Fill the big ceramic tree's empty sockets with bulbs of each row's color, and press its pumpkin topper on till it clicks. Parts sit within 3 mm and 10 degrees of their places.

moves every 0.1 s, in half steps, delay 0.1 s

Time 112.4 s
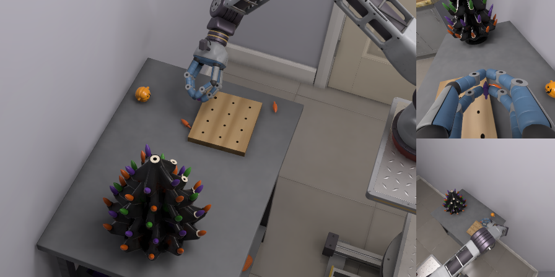C552 R510857568467549419410510543000t518495646i518508646m482512647r482488647e582755584

R536518512467494528500
R521534506480496516500
R510542501
R502536498
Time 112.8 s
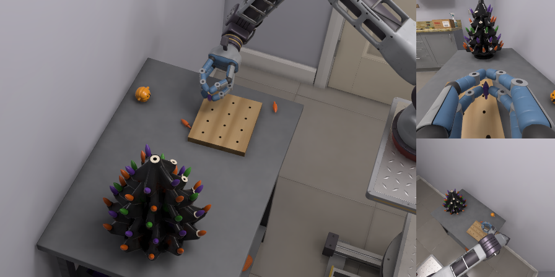C552 R518859571464522409407500537000t518495646i518508646m482512647r482488647e582767594

R500524500
R500512500
hold
hold
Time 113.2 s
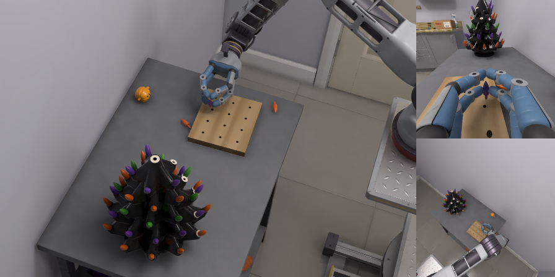C552 R518864571464521409407500537000t518495646i518508646m482512647r482488647e581772595

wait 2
R500502500i500497499
R502506500
R504508502
R504508502i500496498
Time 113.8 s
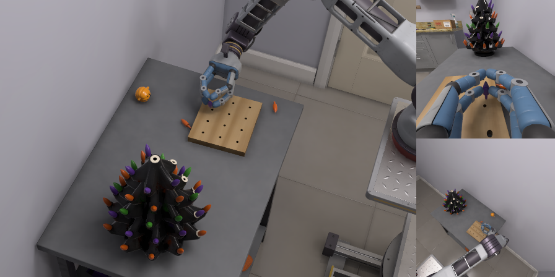C552 R518865571464521409407500537000t518495646i518508646m482512647r482488647e581773595

R504508502
R504510500
R504510500
R502510500
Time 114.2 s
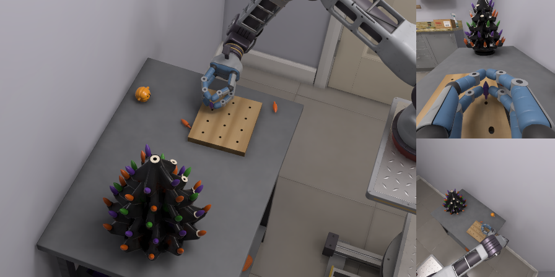C552 R519867571464521409407500537000t518495646i518508646m482512647r482488647e581774596

R500508500
R500508500
R500506500
hold
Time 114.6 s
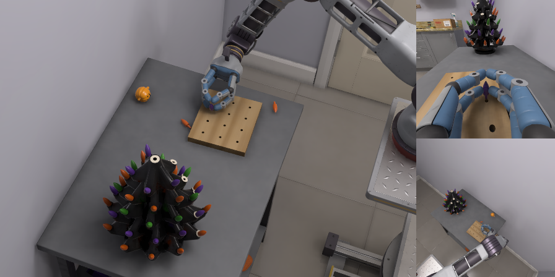C552 R519869571464521409407500537000t518495646i518508646m482512647r482488647e580775596

R500500500
R500498500
hold
hold
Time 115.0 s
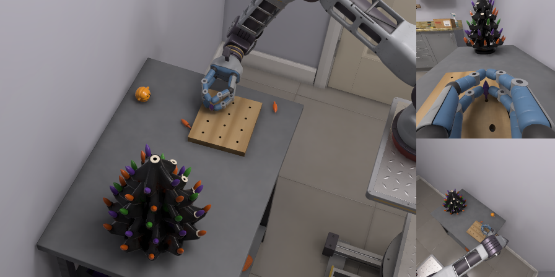C552 R519869571464521409407500537000t518495646i518508646m482512647r482488647e580775596

Ri500497499
hold
R498496500
R498490500
R498484500
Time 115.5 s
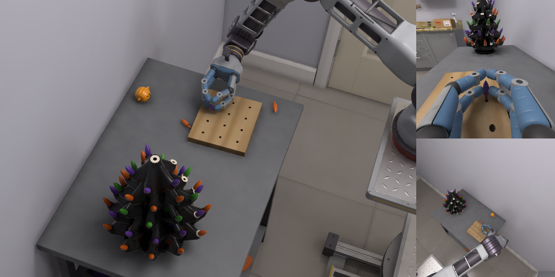C552 R519868571464521409407500537000t518495646i518508646m482512647r482488647e580775596

R498482500
R496484500
R494490499
R494494499
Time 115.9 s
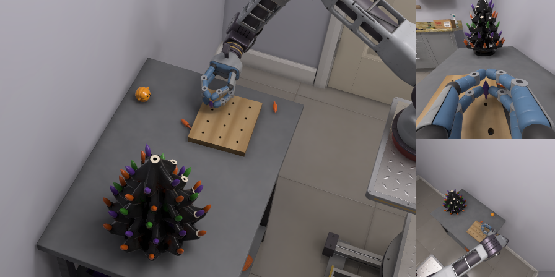C552 R519865571464521409407500537000t518495646i518508646m482512647r482488647e581773595

hold
hold
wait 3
R500502502
R504506504
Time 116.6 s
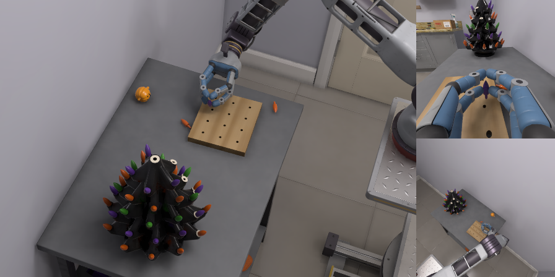C552 R518864571464521409407500537000t518495646i518508646m482512647r482488647e581772595

R506508503
R506510503
R504510504
R504510504
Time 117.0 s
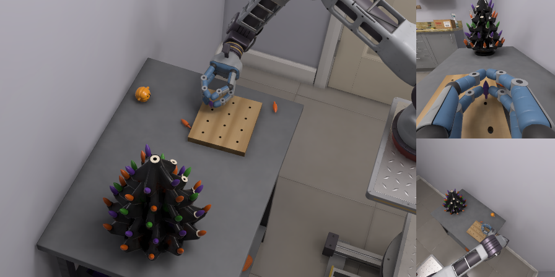C552 R519866572464521409407500537000t518495646i518508646m482512647r482488647e581774596

R502510502
R500510500
R500508500
hold
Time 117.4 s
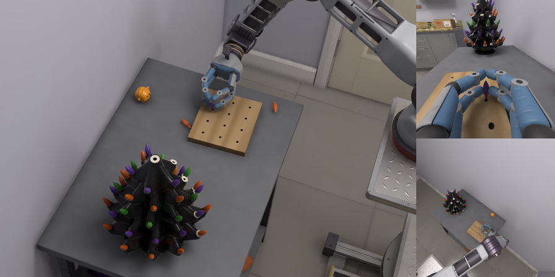C552 R519868572464521409407500537000t518495646i518508646m482512647r482488647e581775597

R500502500
R500502500
R500504500
hold
R500504500
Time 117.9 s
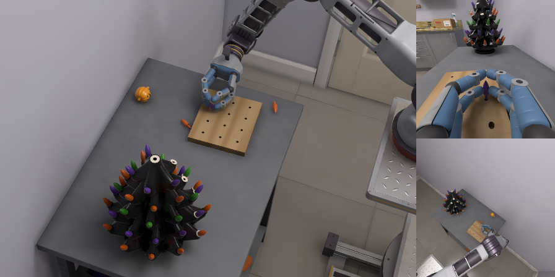C552 R520869572464521409407500537000t518495646i518508646m482512647r482488647e580776597

hold
R500504502
hold
hold
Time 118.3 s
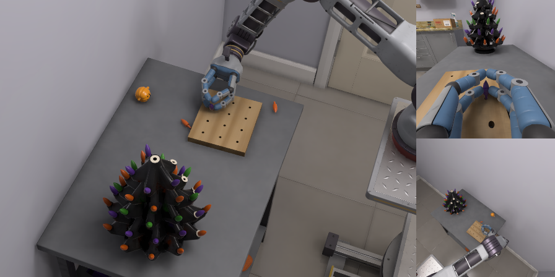C552 R520869572464521409407500537000t518495646i518508646m482512647r482488647e580776597

R500502500
hold
R500502500
hold
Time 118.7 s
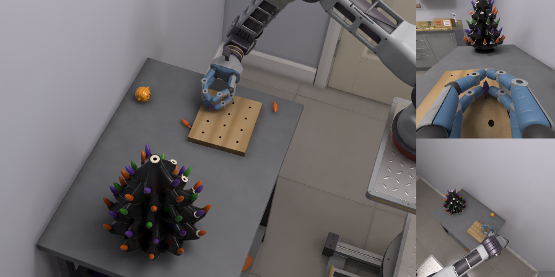C552 R520870572464521409407500537000t518495646i518508646m482512647r482488647e580776597

hold
Ri500496498
R500502502
R502502504
R502502504
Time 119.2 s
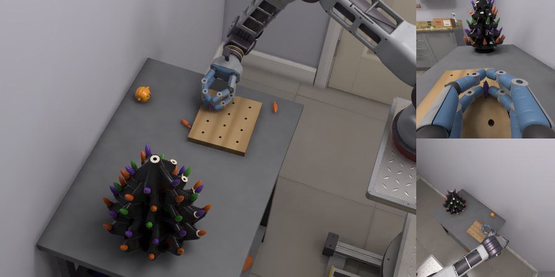C552 R520870572464521409407500537000t518495646i518508646m482512647r482488647e580777597

R502500504
R502502504
hold
R500502504
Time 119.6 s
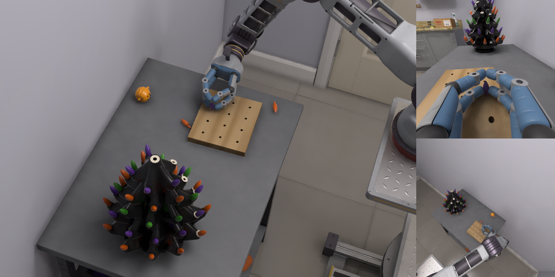C552 R520870573464521409407500537000t518495646i518508646m482512647r482488647e581777598

hold
R500502502
R502504500
hold
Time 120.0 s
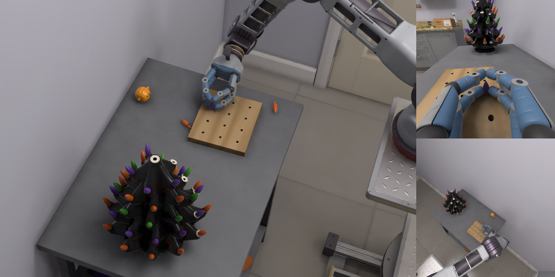C552 R520871573464521409407500537000t518495646i518508646m482512647r482488647e581777598

R500504500
hold
R500504500
R500502500
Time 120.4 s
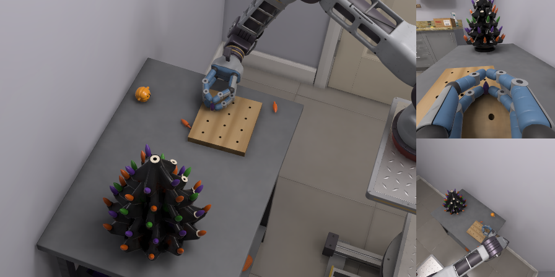C552 R520871573464521409407500537000t518495646i518508646m482512647r482488647e581778598

hold
hold
hold
Rt500499499i500499499m500497498r500503498
Rt500492500i500505500m500502499r500498499
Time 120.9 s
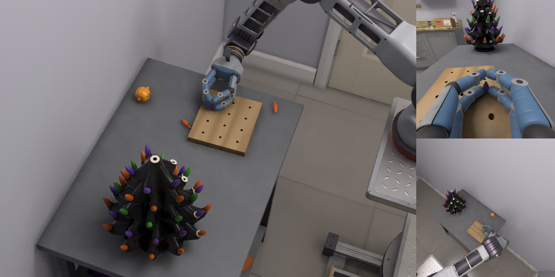C552 R520872573464521409407500537000t518495646i518508646m482512647r482488647e581778598

Rt500486500i500511501m500506500r500493500
Rt500487500i500512501m500507500r500492500
hold
Rt500498500i500503500
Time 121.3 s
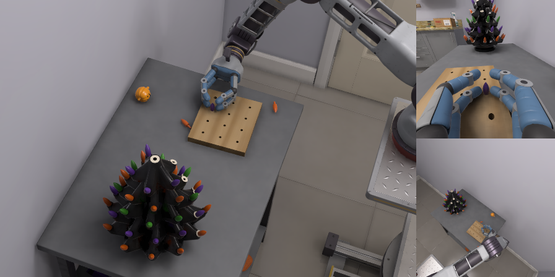C552 R520872573464521409407500537018t518482646i518517647m482517646r482483646e581778598

hold
hold
R500492500
R500480500
R500466500
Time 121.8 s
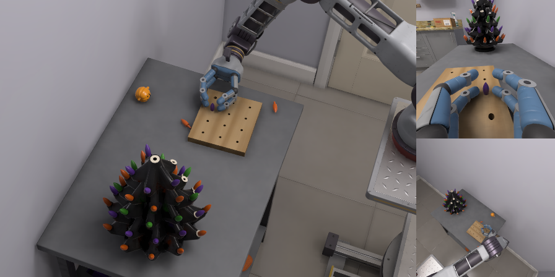C552 R520871573464521409407500537024t518480646i518520647m482520646r482480646e581778598

R500458500502500498500
R498464498507504495500
R498480496515508490500
R498492496523512485500
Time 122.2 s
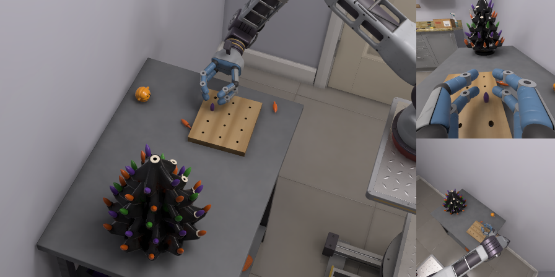C552 R520864573463523410408500538024t518480646i518520647m482520646r482480646e582770596

R498494496528516481500
R495494494532518480500
R495496493532518480500
R497494492532516480500
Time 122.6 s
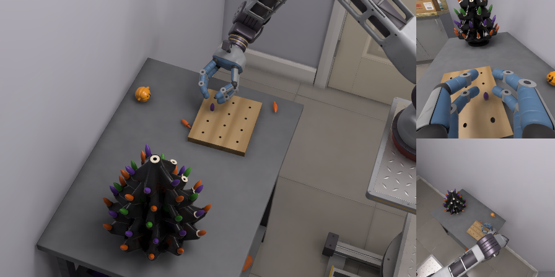C552 R519863573458543420412503548024t518480646i518520647m482520646r482480646e585757590

R497494492532518480500
R497494492532518482500
R497498492528516483500
R497498494524514485500
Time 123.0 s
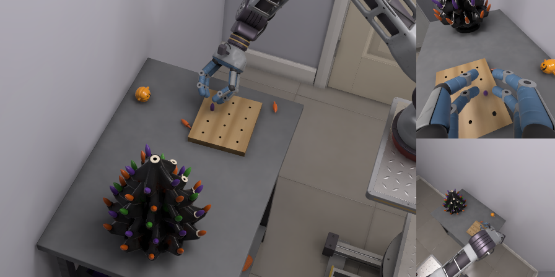C552 R518863572456564437419503559024t518480646i518520647m482520646r482480646e589744581

R497498494519510490500
R500498496513508494500
R502498498508504495500
R502498500504502498500
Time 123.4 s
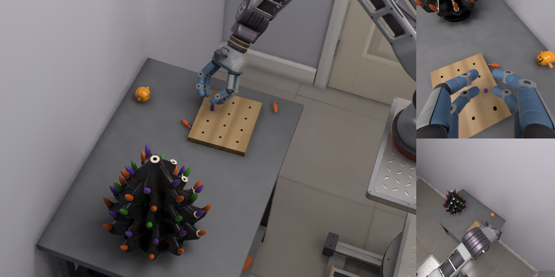C552 R518863571457575450424500566024t518480646i518520647m482520646r482480646e590738574

R500498500
hold
hold
R500508498
R498516498
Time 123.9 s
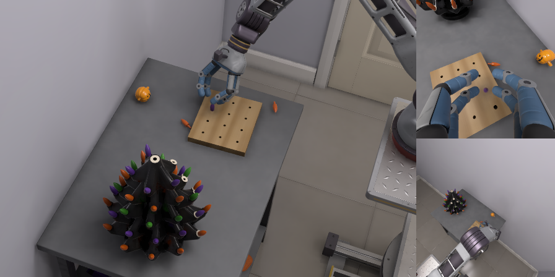C552 R518863571457576451425500566024t518480646i518520647m482520646r482480646e591737573

R498528498
R500532498
R500532498
R500526498
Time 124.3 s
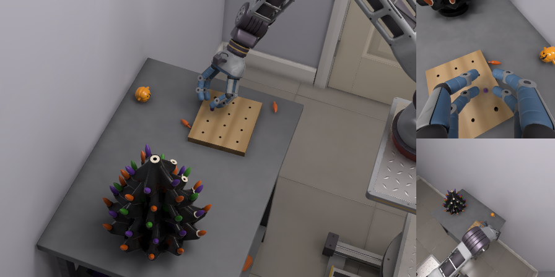C552 R518867571457576451425500566024t518480646i518520647m482520646r482480646e588740574

R500518500
R502512500
hold
hold
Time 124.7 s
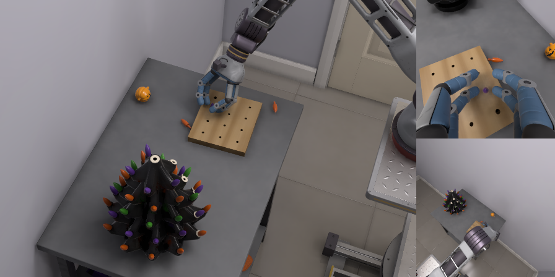C552 R518871571457576451425500566024t518480646i518520647m482520646r482480646e586743575

hold
Rt500501500i500498500m500499500r500501500
Rt500504500i500495500m500496500r500504500
Ri500495500
Rt500504500i500495500m500496500r500504500
Rt500504500i500495500m500496500r500504500
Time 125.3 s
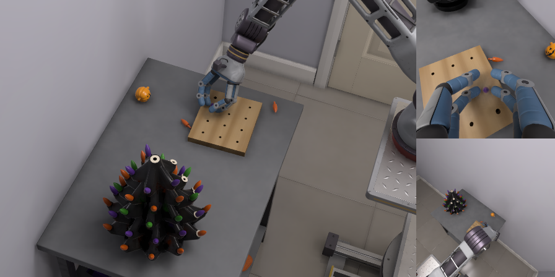C552 R518872571457576451425500566017t518483646i518516647m482517646r482483646e586743575

Rt500504500i500495500m500496500r500504500
Rt500504500i500495500m500496500r500504500
Rt500504500i500495500m500496500r500504500
Rt500504500i500495500m500501500r500499500
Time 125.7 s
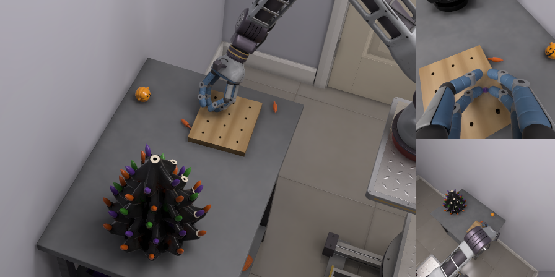C552 R518872571457576451425500566006t518488646i518511647m482513646r482486647e586743575

Rt500504501i500495500m500501500r500499500
Rt500504501
Rt500500499i500498499m500498499r500502499
R500498500t500505497i500491496m500491497r500509497
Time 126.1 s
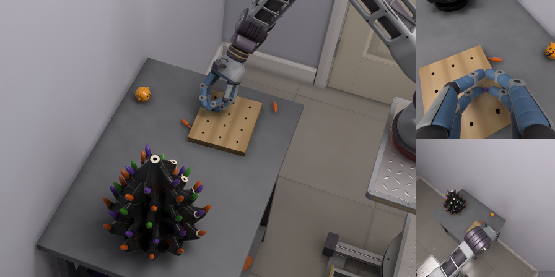C552 R518872571457576451425500566000t518493647i518506647m482514647r482486647e586743575

R500488500t500504498i500492497m500492498r500508498
R500476500
R498456498500498500500
R497444494502494502500
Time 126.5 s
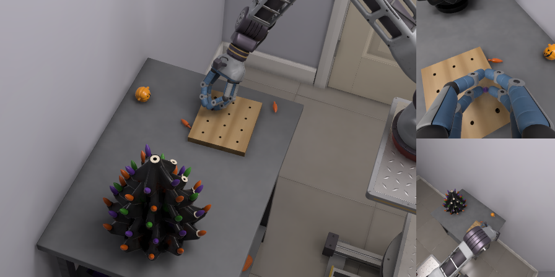C552 R518869571457576452425500566000t518493647i518505647m482512647r482487647e587741575

R494436479505476506500
R492440461509456509500
R488448445512440513500i500494497
R489452437512430517500
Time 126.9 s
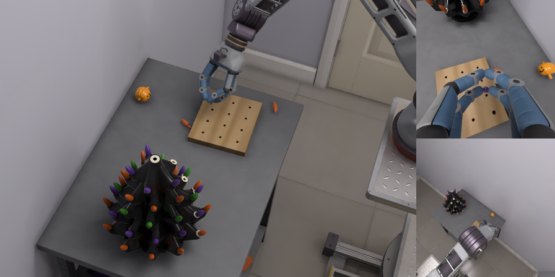C552 R517858566462577448416495554000t518493647i518505647m482512647r482488647e591735570

R489456435512426517500t500503498i500495497
R489454435514426517500
R486452433514428517500
R486450431514428517500i500495498
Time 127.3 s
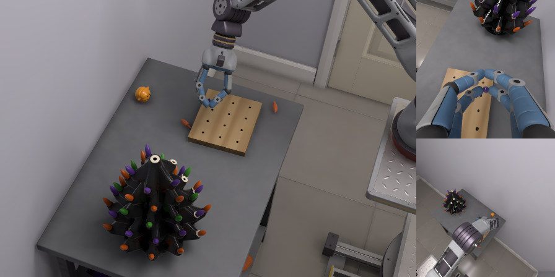C552 R515847552484579441402480500000t518492646i518505646m482512647r482488647e588732560

R486450431514428515500
R486450431516428514500
R486450431516428514500
R488450431516426514500
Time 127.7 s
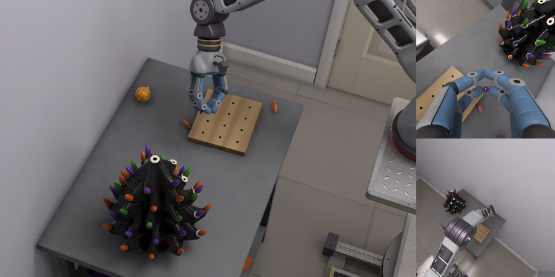C552 R513838540501584446414473457000t518492646i518505647m482512647r482488647e587731552

R488452431514426515500
R486452431514426515500t500502499
R486452431516428514500i500496498
R488450429517428512500
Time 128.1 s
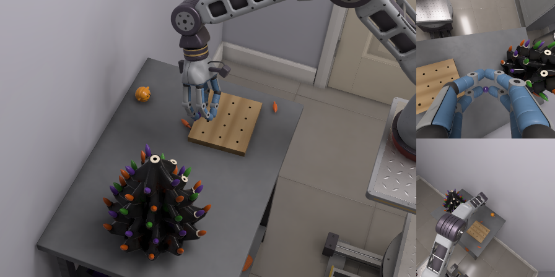C552 R511828526517590460450473418000t518492646i518505647m482512647r482488647e585731541

R488450429515428512500
R488450429515428512500
R488450431515428512500
R490448429517428512500
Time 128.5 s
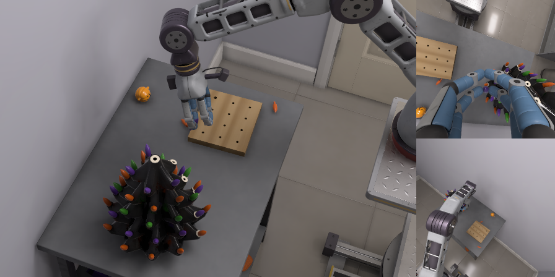C552 R509819513523595481499481402000t518492646i518505646m482512647r482488647e585731528

R488452433515430512500
R489458435515434512500
R488476445513448511500
R485494453511462507500
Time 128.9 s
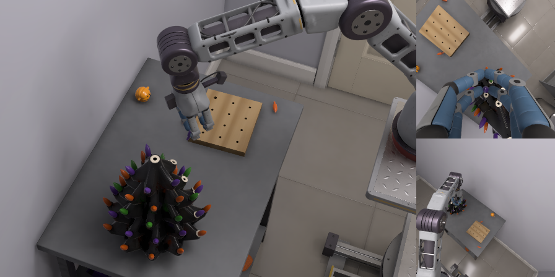C552 R507809500519598503547494412000t518492646i518505646m482512647r482488647e586731516

R482518468504480504500
R481532478
R487530489
R491520493500500500500
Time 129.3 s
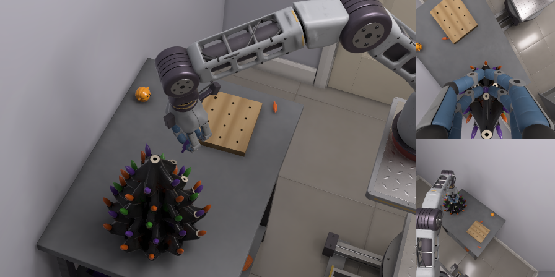C552 R503811493514598511562500421000t518492646i518505646m482512647r482488647e584734511

hold
hold
hold
hold
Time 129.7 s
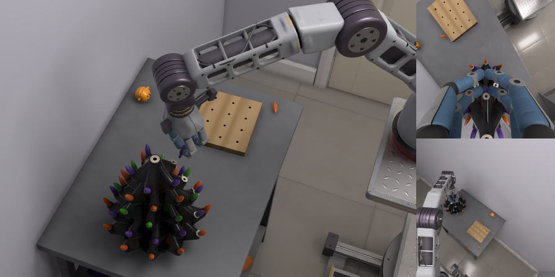C552 R502813492514598511562500421000t518492646i518505646m482512647r482488647e583735510

hold
R498500498
R496498496
R493498495
R493498493
R491500493
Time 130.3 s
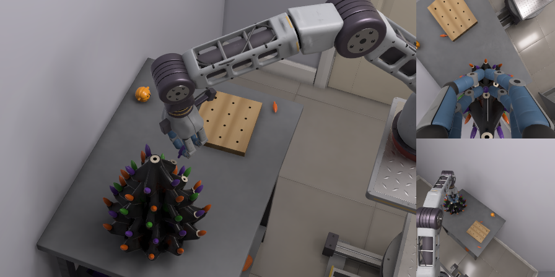C552 R501813491514598511562500421000t518492646i518505646m482512647r482488647e582736510

R493500495
R493500495
R493500495
R493502495
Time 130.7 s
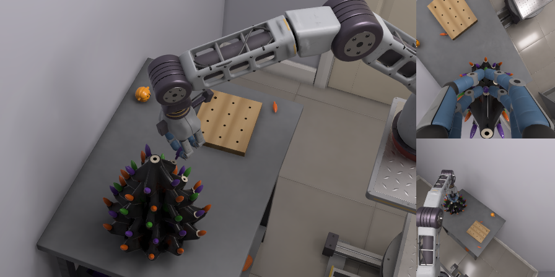C552 R500813490514598511562500421000t518492646i518505646m482512647r482488647e581738509

R496504496
R498504498
R498506498t500502499
R498504498
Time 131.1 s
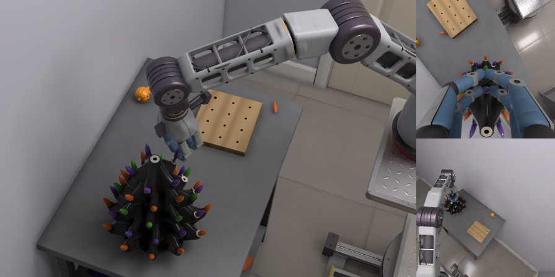C552 R499813489514598511562500421000t518492646i518505646m482512647r482488647e580739509

R498506498
R498506498
R498506498
R498506496
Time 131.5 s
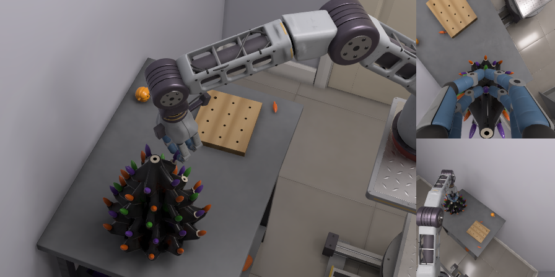C552 R499815489514598511562500421000t518492646i518505646m482512647r482488647e579739508

R498506496
R496508496
R496506498
R498506498
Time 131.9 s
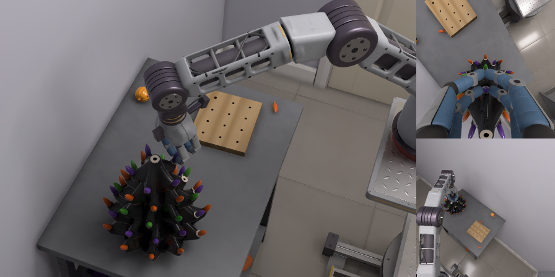C552 R498816488514598511562500421000t518492646i518505646m482512647r482488647e579740508

R498504500
R498504498
R498504498
R500500500
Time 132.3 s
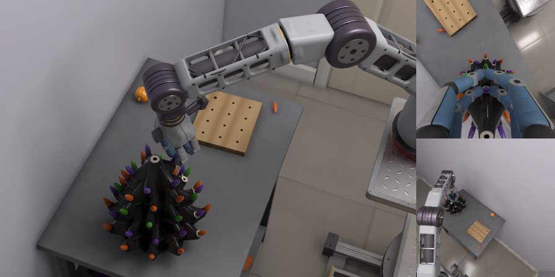C552 R497817488514598511562500421000t518492646i518505646m482512647r482488647e578741508

hold
hold
hold
hold
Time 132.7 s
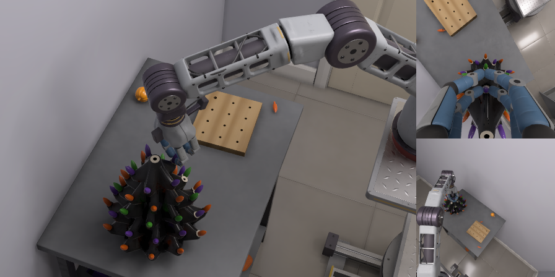C552 R497817488514598511562500421000t518492646i518505646m482512647r482488647e578741508

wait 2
Rt500499499i500500499m500496498r500504498
Rt500493500i500508500m500501499r500499499
Rt500487501i500516501m500506500r500494500
Rt500488501i500516501m500507500r500493500
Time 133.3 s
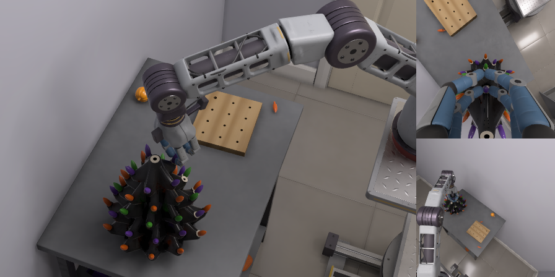C552 R497817488514598511562500421001t518489646i518507646m482513647r482487647e578741508

Rt500494500i500510500m500506500r500494500
Ri500504500m500503500
R504492502i500501500r500499500
R509482507
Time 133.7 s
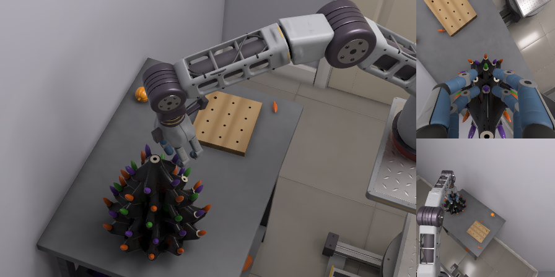C552 R497817488514598511562500421027t518479646i518521647m482520646r482480646e578741508

R516470514500506500500t500501500i500499500
R519464522502512502500
R518472530502528502500
R512490537504546504500i500499500
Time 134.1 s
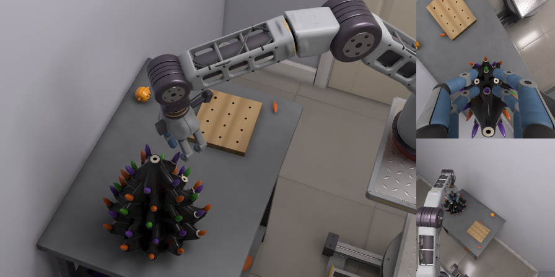C552 R501811491514598511557501418025t518480646i518521647m482520647r482480646e583735510

R507508542506564503500
R507516543507572505500
R503524544507576505500
R501528546509576505500
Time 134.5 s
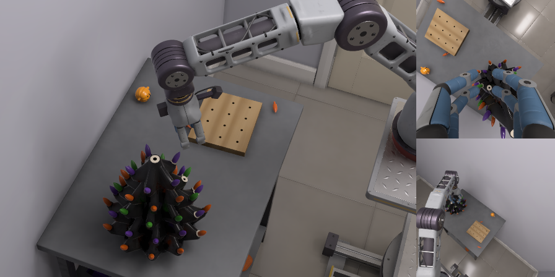C552 R502812500515599508516505401024t518480646i518520647m482520647r482480646e584733515

R501530542509576505500
R499530544507578505500
R499532542507578505500
R495534545507576505500
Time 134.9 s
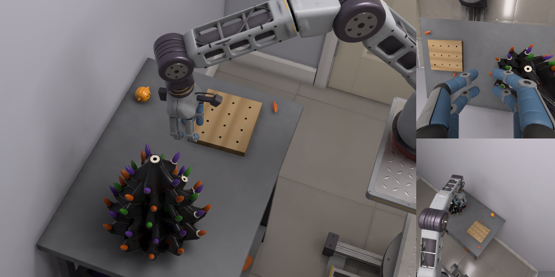C552 R502817507515599505470509405024t518480646i518520647m482520647r482480646e583733519

R495534543507576505500
R493536545507578505500
R495536543507578505500
R495536545507576505500
